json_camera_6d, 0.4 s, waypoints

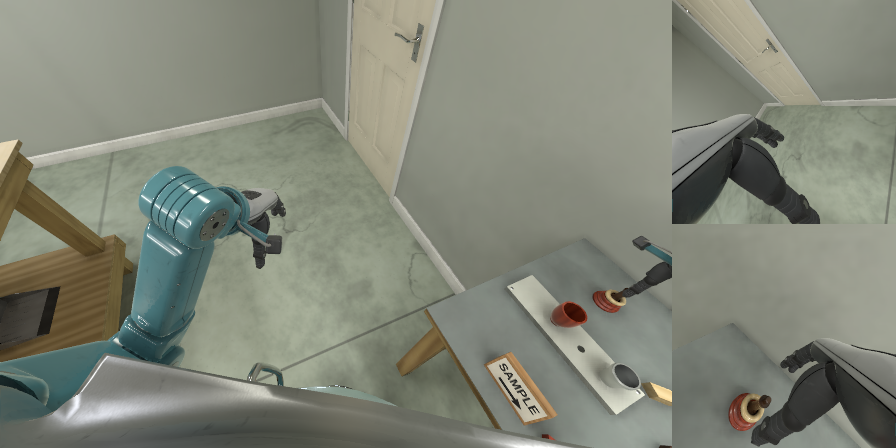R 712 138 609, 1 61 80, 91 -33 25, 89, tips 15 -4 125, 24 98 127, 7 101 125. L -124 20 497, 0 61 80, -16 79 -60, 96, tips 15 12 123, 21 -106 124, 4 -106 125. Base. Camera 675, 0 -61 -80
{"right": {"position": [0.712, 0.138, 0.609], "rotation": [-0.416, -0.722, 0.554, 0.910, -0.334, 0.248], "gripper": 0.089, "thumb": [0.015, -0.004, 0.125], "index": [0.024, 0.098, 0.127], "middle": [0.007, 0.101, 0.125]}, "left": {"position": [-0.124, 0.020, 0.497], "rotation": [0.987, 0.128, -0.097, -0.161, 0.785, -0.598], "gripper": 0.096, "thumb": [0.015, 0.012, 0.123], "index": [0.021, -0.106, 0.124], "middle": [0.004, -0.106, 0.125]}, "base": [0.000, 0.000, 0.000]}

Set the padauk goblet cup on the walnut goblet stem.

{"right": {"position": [0.630, 0.153, 0.579], "rotation": [-0.408, -0.726, 0.554, 0.913, -0.324, 0.247], "gripper": 0.067, "thumb": [0.015, 0.007, 0.125], "index": [0.024, 0.086, 0.125], "middle": [0.006, 0.088, 0.125]}, "left": {"position": [-0.124, 0.021, 0.496], "rotation": [0.987, 0.128, -0.097, -0.160, 0.786, -0.598], "gripper": 0.096, "thumb": [0.015, 0.012, 0.123], "index": [0.021, -0.106, 0.124], "middle": [0.004, -0.106, 0.125]}, "base": [0.000, 0.000, 0.000]}
